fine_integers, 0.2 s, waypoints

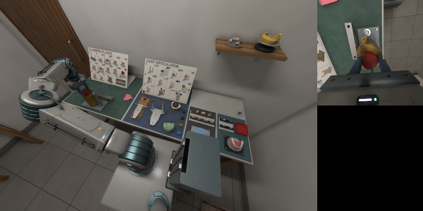R 628 -298 159, 0 -1 -100, 5 100 -1, 47. Base. Head -74 54. Camera -56 79 733, 17 -57 -80, -96 -28 0
62799,-29822,15907,779,31372,-116,4662,0,0,0,-12834,9340

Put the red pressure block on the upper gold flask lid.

62809,-29823,15495,788,31375,-113,3657,13,-1,4,-12832,9339
